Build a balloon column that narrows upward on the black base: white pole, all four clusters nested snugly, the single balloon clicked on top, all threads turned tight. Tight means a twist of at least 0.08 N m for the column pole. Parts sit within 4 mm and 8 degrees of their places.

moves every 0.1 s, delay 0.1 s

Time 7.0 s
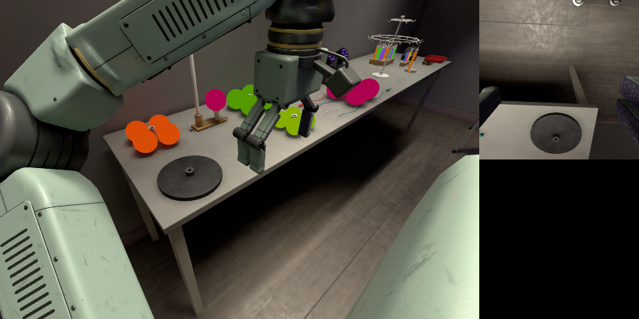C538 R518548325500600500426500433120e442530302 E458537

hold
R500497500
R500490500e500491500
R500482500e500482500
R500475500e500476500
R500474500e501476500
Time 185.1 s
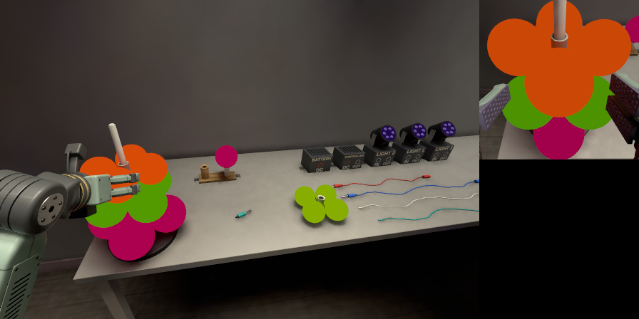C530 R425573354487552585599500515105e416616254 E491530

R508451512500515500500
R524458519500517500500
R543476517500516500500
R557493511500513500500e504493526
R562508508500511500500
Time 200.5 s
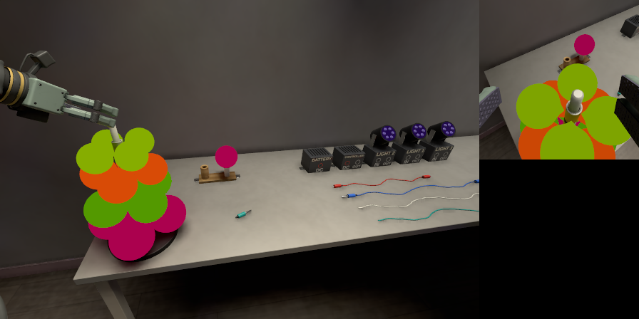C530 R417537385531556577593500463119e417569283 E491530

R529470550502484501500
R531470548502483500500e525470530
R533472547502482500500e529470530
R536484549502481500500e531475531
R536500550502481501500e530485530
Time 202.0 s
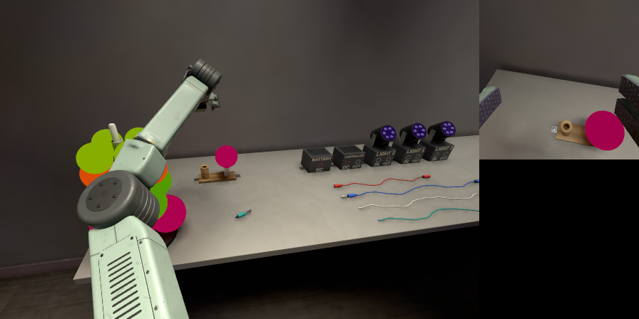C530 R462558448468554578593501537119e454561322 E491530

R540549514500488500500
R541548511500488500500
R539544508500489500500
R536539506501489500500e544511514
R526528504501492500500e535505509
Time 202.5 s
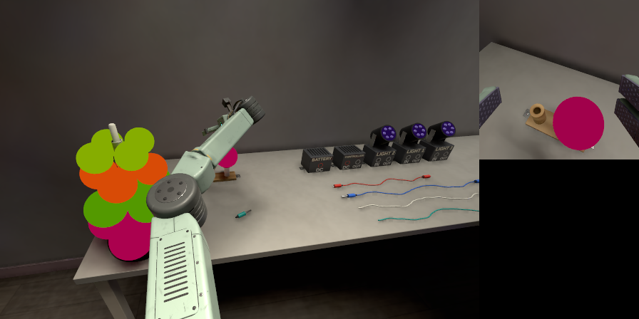C530 R485585455451554569582500558119e479571333 E491530

R518518502500495500500e525505505
R509510501
hold
hold
hold
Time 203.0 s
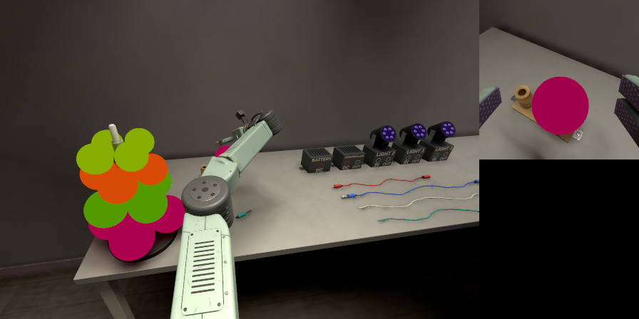C530 R491593456446553566577500563119e486573335 E491530

R498506503
R495514507e506501502
R492523512e511506502
R491527515e517510503
R493530512500500500500
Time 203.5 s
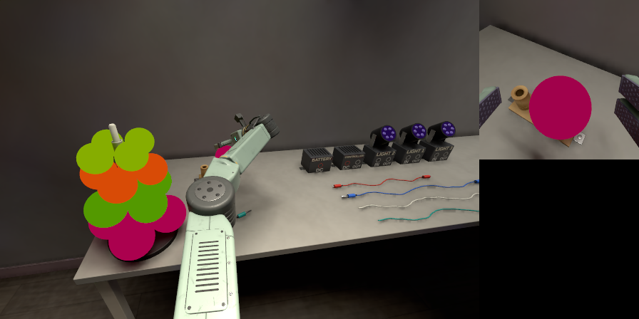C530 R489599460446553566577500563119e490575336 E491530

R496528508
R498525503
R499521501
R499519500
R500516500
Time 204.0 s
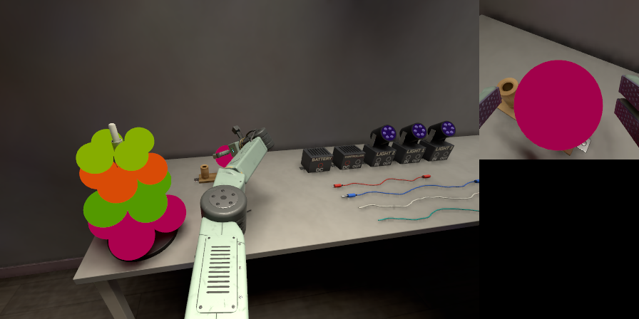C530 R487612463446553566577500563119e493581336 E491530

R500509500
hold
hold
R500500500500500500471
hold
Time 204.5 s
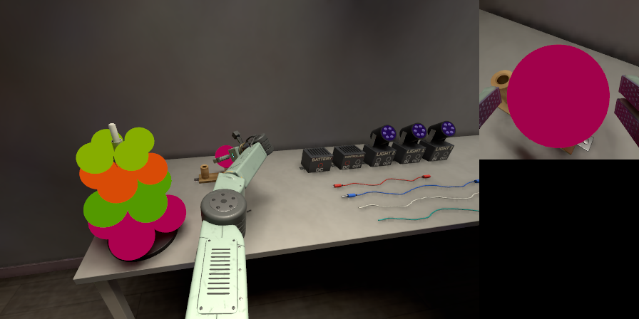C530 R487615463446553566577500563119e493582336 E491530

hold
hold
hold
hold
hold
